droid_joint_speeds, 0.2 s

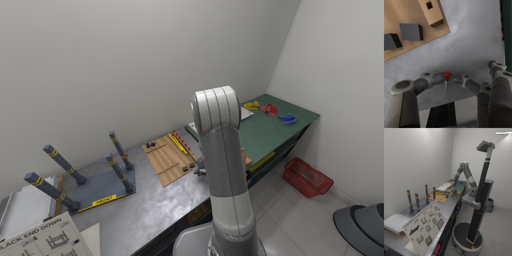R joints -11 27 -20 129 12 31 61, 463 -51 31, 0 0 -100, -6 -100 0, 8, tips 0 -18 158, 30 99 175, 0 12 160, -30 100 174. Torso joints 786. Base. Camera 23 137 806, 75 -17 -64, -22 -97 0

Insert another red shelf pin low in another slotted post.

[0.00, -0.01, 0.00, -0.01, -0.01, 0.02, 0.00, 1.00, 0.000, 0.000, 0.000, 0.000, 0.000, 0.000, 0.000, 0.000, 0.000, 0.000, 0.000, 0.000, 0.000, 0.000, 0.000, 0.00]
